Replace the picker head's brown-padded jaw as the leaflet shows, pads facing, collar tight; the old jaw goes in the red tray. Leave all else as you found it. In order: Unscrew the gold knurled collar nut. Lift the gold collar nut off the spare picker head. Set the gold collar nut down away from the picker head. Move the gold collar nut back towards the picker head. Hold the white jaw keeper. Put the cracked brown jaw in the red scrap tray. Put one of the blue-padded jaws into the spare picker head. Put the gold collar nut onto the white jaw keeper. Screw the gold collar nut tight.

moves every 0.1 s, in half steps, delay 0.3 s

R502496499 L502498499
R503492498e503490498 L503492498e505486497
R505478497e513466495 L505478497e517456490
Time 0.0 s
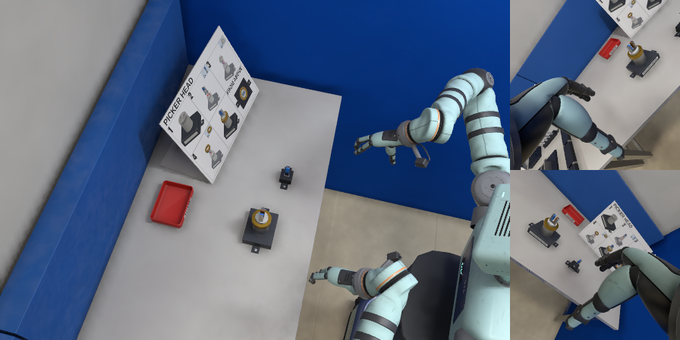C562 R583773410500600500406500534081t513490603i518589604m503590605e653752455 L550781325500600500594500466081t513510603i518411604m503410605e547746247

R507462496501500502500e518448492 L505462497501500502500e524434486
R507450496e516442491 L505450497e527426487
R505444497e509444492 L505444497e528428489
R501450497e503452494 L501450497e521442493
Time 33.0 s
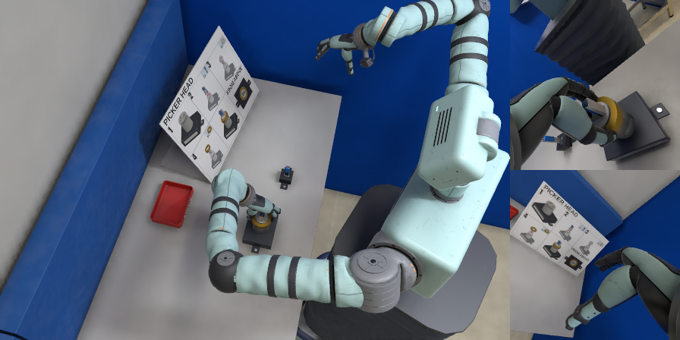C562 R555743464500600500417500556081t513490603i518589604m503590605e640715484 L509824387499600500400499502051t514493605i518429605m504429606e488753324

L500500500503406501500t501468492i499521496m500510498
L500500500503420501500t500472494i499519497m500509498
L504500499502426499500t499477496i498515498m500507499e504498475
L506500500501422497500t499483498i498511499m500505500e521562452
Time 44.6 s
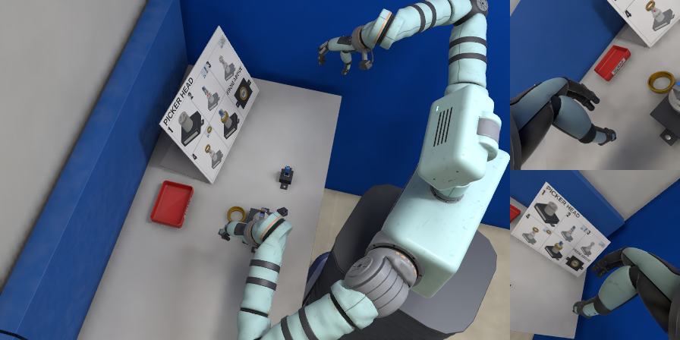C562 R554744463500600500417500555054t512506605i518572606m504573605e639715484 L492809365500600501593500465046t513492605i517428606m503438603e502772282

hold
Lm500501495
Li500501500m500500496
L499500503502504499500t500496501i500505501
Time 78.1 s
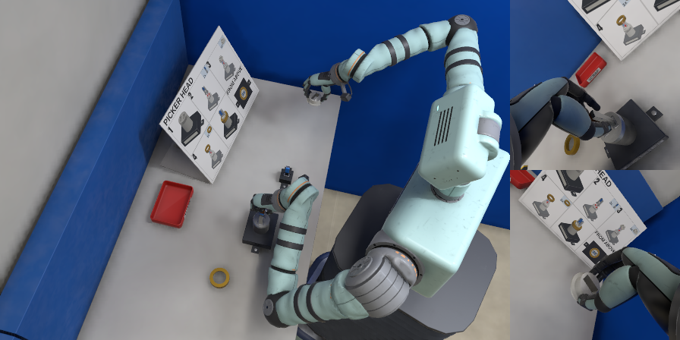C562 R550794476500600500409500542031t513518604i518562605m503560605e642735486 L509818390500600500597500476013t513479604i513443605m505463563e520800315

Lt500496500i500503500
L501496496502500499500t500495500i500504500
hold
Lt500496500i500504500
Lt500496500i500504500
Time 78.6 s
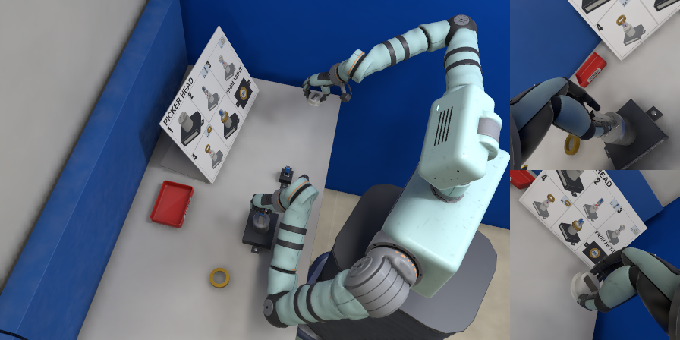C562 R550795476500600500409500542031t513518604i518562605m503560605e641735487 L509818390500600500597500476012t513478604i513443605m505463563e520800315

R501496497 Li500504500
Lt499496500i500504500
Lt500501500i501505500
Lt500496499i500503499
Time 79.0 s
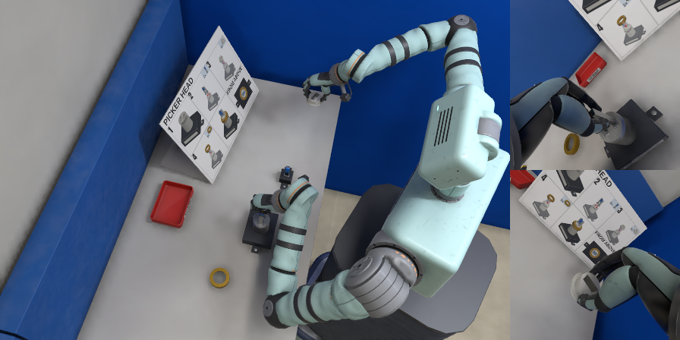C562 R550795476500600500409500542031t513518604i518562605m503560605e641735487 L509818390500600500597500476005t513473604i513448605m505463563e520799314

L501496497t501492497i501507497m500500497
L501486497t501486495i501510496
L501474497i502510496
L501460497t501488496m500500497
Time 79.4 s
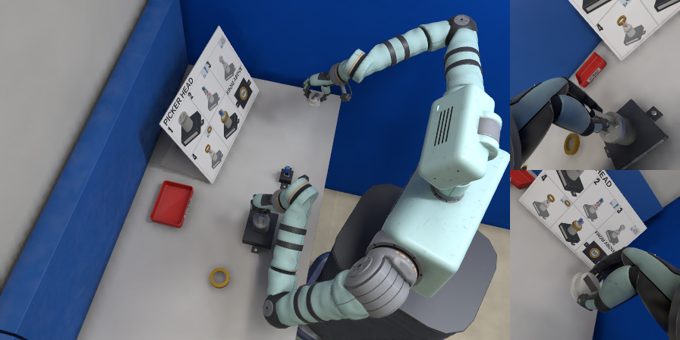C562 R550795476500600500409500542031t513518604i518562605m503560605e641735487 L509818390500600500597500476003t513472605i513451605m505463563e520799314

L501448497i502511496
L503428501t501489497m500500497e598542571
L496420501m500500497e635540602
L469446507498504501500e557508571
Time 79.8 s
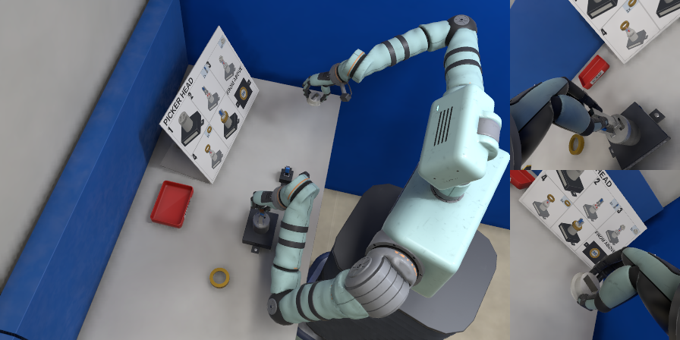C562 R550795476500600500409500542031t513518604i518562605m503560605e641735487 L509812390500600501597500476001t513470604i514451605m505463559e522801317

L438478518498512501500
Rt503518496m500494498 L413502525499516503500m500500498
R496496495500500500500 L401518525501516502500
L399524526503516501500
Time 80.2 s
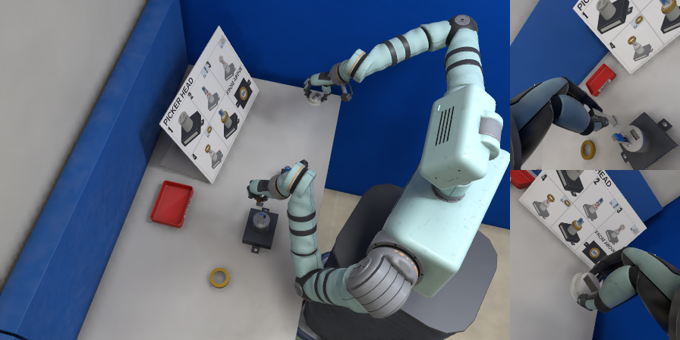C562 R551795476500600500409500542031t513518604i518562605m503560605e641735487 L505799392501600500596499474001t513470604i514451605m505463556e541807333

R503496497 L402522529503518501500t502489496m500499498
L403522531503518501500
L403522531503518501500
L400522530504518501500
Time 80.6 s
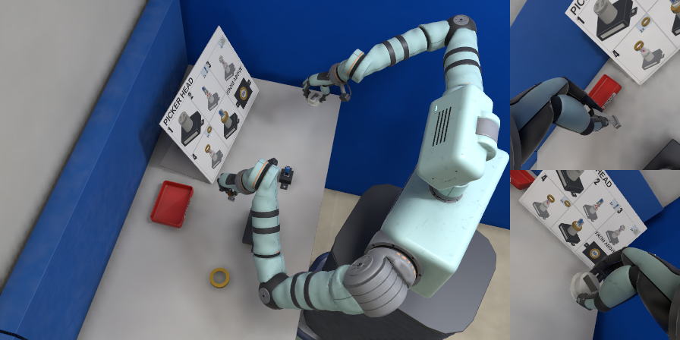C562 R549795476500600500409500542031t514518604i517562605m503560605e641735487 L483804398501600499593499462001t513470604i514451605m505463554e517797325

Rt500518496 L399524528504516501500
L401526527503518503500
L406528528503518503500
L426534520503512503500
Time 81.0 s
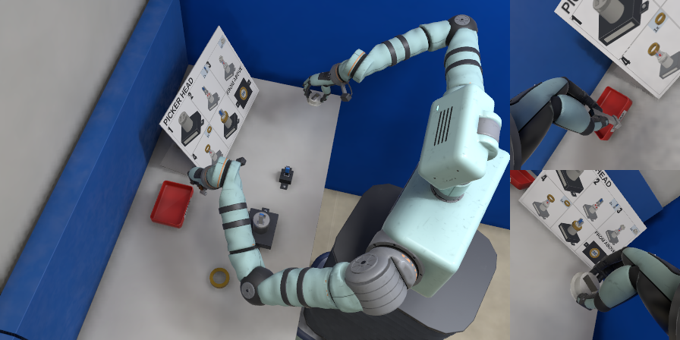C562 R550795476500600500409500542031t514518604i517562605m503560605e642735486 L462809405502600499587498450001t513470604i514451605m505462553e505785325

L449542512503508503500
L474546505
L491542499
L499524498
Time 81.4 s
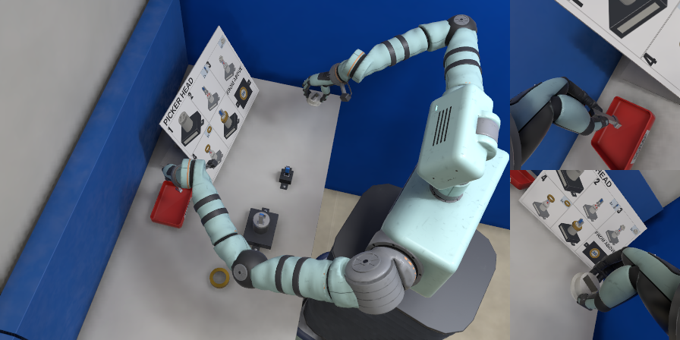C562 R550795476500600500409500542031t513518604i517562605m503560605e642735486 L444818411501600499581498441001t513470604i514451605m505462553e501776333

L501506497
hold
hold
hold
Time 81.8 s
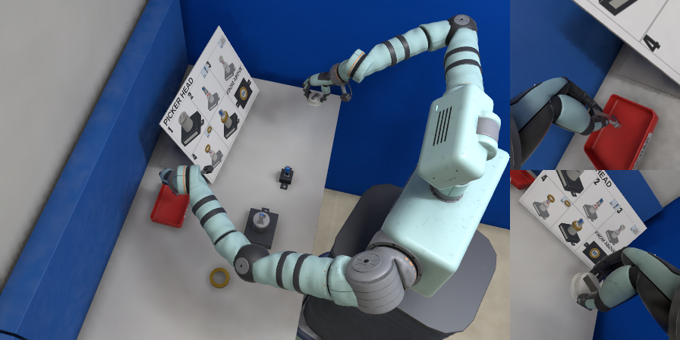C562 R550795476500600500409500542031t513518604i517562605m503560605e642735486 L442825412501600500580500440001t513470604i514451605m505462553e502776336

hold
L501496496
L500498494
hold
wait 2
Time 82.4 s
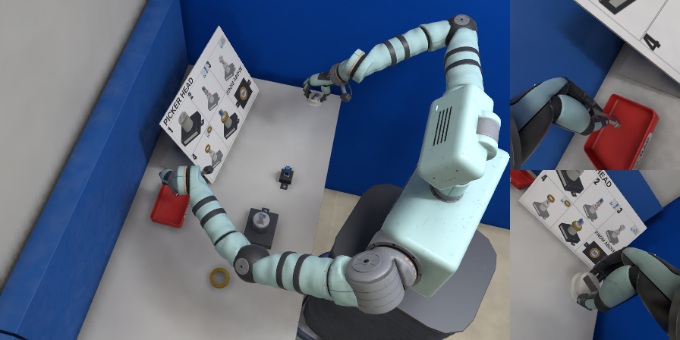C562 R550795476500600500409500542031t513518604i517562605m503560605e642735486 L442825412500600500580500440001t513470604i514451605m505462553e502776336

L506514500
L511532500
L510538498498502501500
L508534499
L506524500
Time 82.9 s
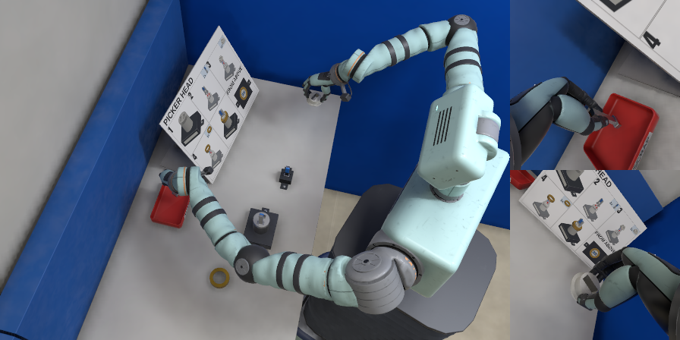C562 R550795476500600500409500542031t513518604i517562605m503560605e642735486 L442827412500600500580500440001t513470604i514451605m505462553e502777336

Rt500518495i500488497m501495498 L501516497
L493508488
L488502479
L485506476
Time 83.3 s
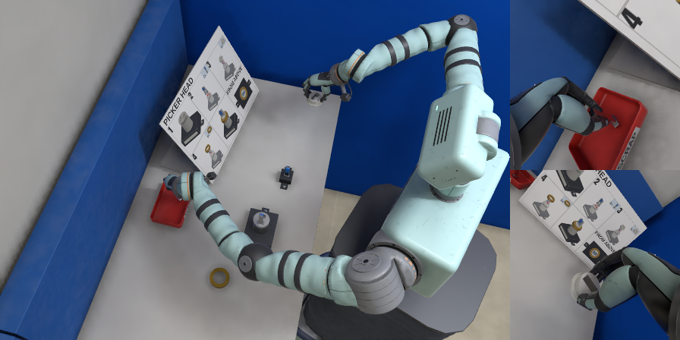C562 R550795476500600500409500542031t513518604i517562605m503560605e642735486 L443835412500600499580500440001t514470604i514451605m505462553e504779338

L482510474
L485514476
L488516479
L491520482
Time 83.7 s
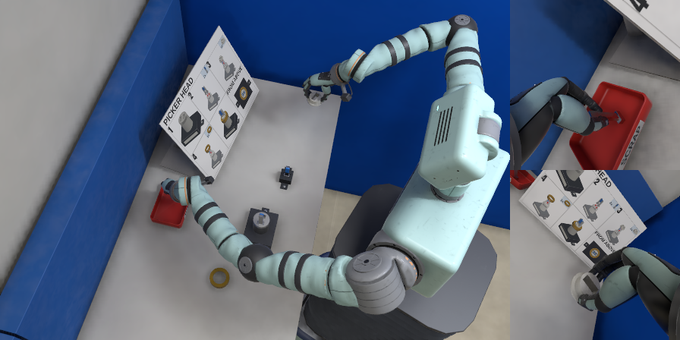C562 R550794476500600500409500542031t512518604i518562605m504561605e642735486 L441837409500600500580500439001t514470604i514451605m505462553e504779337

L493518486
L497510491
Rt503518496i499488497
hold
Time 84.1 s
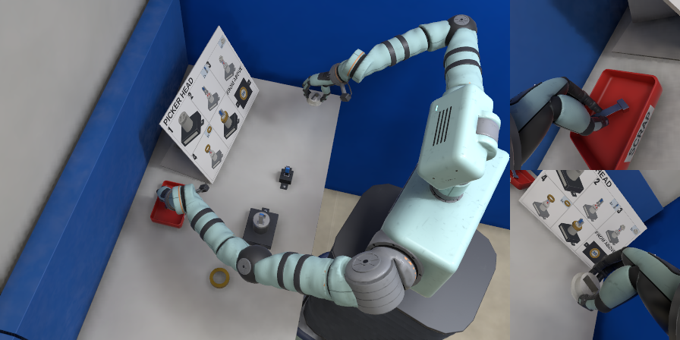C562 R550795476500600500409500542031t512518604i518562605m504561605e642735486 L438841405500600500580500440001t514470604i513451605m505462553e503779336

hold
Lt501494498i501505498
Lt501500500i500501500
Lt500501500i500499500
